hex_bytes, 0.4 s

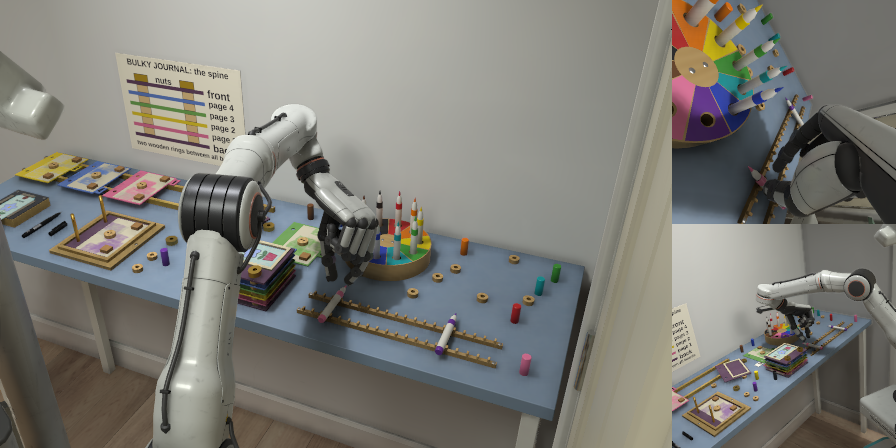R 6 747 1048, -16 91 -39, 91 -1 -40, 1, tips 28 47 177, 29 83 178, 8 57 91, -14 53 84, -30 53 77. Base. Camera 811, 0 52 86, 100 0 0

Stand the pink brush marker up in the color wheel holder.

8447F981380176780DFCA800800800800800800800800800800800800800800800800800800
